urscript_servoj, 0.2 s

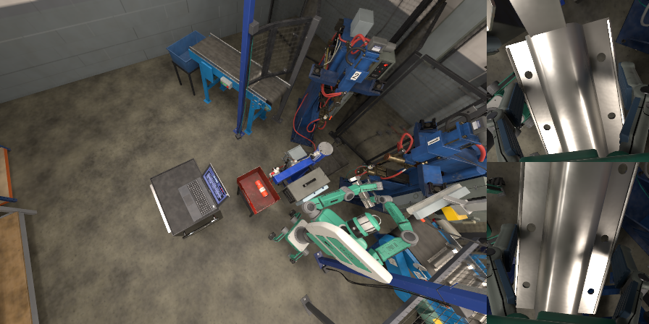R joints 116 18 52 81 -55 -54 -13, 609 -106 926, 12 22 -97, 87 -49 0, 97. L joints 100 -21 45 19 -55 -86 -84, 669 9 923, 11 22 -97, 87 -49 -1, 97. Torso joints 261. Base. Camera -615 597 2653, 31 23 -92, 72 -70 7
servoj([2.0214, 0.3070, 0.9157, 1.4112, -0.9673, -0.9406, -0.2309]) # right
rq_move(42) # right
servoj([1.7388, -0.3752, 0.7825, 0.3352, -0.9642, -1.5054, -1.4686]) # left
rq_move(42) # left
set_torso([0.261])
set_base([0.000, 0.000, 0.0000])

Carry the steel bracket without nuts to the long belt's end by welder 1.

servoj([2.0225, 0.3097, 0.9171, 1.4130, -0.9661, -0.9437, -0.2349]) # right
rq_move(63) # right
servoj([1.7363, -0.3808, 0.7820, 0.3239, -0.9642, -1.5125, -1.4687]) # left
rq_move(63) # left
set_base([0.035, 0.000, -0.0813])
